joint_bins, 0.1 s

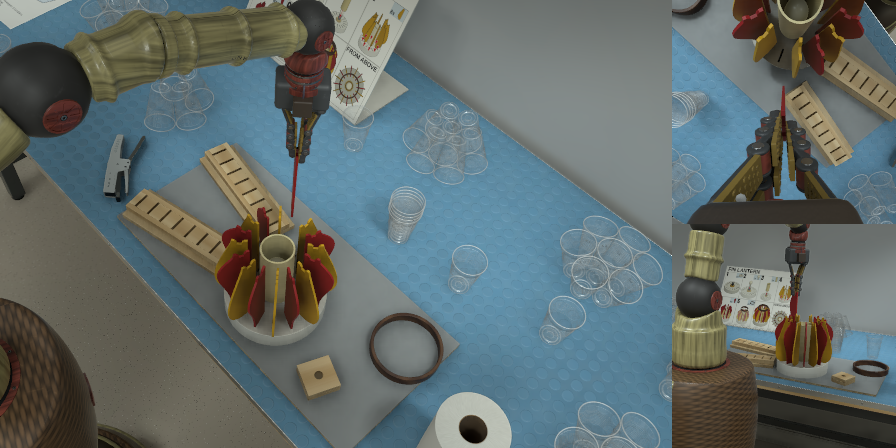R joints -14 13 47 48 1 72 128, 685 166 1129, -1 1 -100, -91 41 1, 3. Torso joints 273. Base. Camera 293 -598 2096, 32 49 -81, 90 -44 9

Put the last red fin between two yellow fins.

134 121 133 136 128 122 144 0 128 128 128 128
